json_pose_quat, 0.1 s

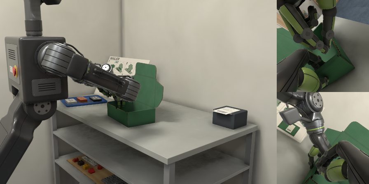R 414 129 117, 45 14 -88, 88 11 46, 0, tips 15 43 123, 24 50 125, 6 51 124, -10 40 64, -21 39 58. L 480 128 49, 12 -16 -98, 6 99 -15, 7, tips 15 -37 123, 25 -58 125, 4 -59 124, -10 -43 56, -22 -42 51. Base. Camera -295 -1203 442, 55 81 -20, 83 -56 0
{"right": {"position": [0.414, 0.129, 0.117], "rotation": [0.127, 0.635, 0.734, 0.206], "gripper": 0.000, "thumb": [0.015, 0.043, 0.123], "index": [0.024, 0.050, 0.125], "middle": [0.006, 0.051, 0.124], "ring": [-0.010, 0.040, 0.064], "little": [-0.021, 0.039, 0.058]}, "left": {"position": [0.480, 0.128, 0.049], "rotation": [0.061, 0.024, 0.995, -0.078], "gripper": 0.007, "thumb": [0.015, -0.037, 0.123], "index": [0.025, -0.058, 0.125], "middle": [0.004, -0.059, 0.124], "ring": [-0.010, -0.043, 0.056], "little": [-0.022, -0.042, 0.051]}, "base": [0.000, 0.000, 0.000]}

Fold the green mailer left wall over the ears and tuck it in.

{"right": {"position": [0.414, 0.128, 0.117], "rotation": [0.127, 0.635, 0.734, 0.205], "thumb": [0.040, 0.067, 0.112], "index": [0.028, 0.078, 0.127], "middle": [0.007, 0.068, 0.129], "ring": [-0.010, 0.040, 0.076], "little": [-0.021, 0.038, 0.061]}, "left": {"position": [0.480, 0.128, 0.048], "rotation": [0.061, 0.024, 0.995, -0.079], "gripper": 0.000, "thumb": [0.019, -0.062, 0.112], "index": [0.021, -0.042, 0.118], "middle": [0.005, -0.042, 0.114], "little": [-0.021, -0.042, 0.051]}}
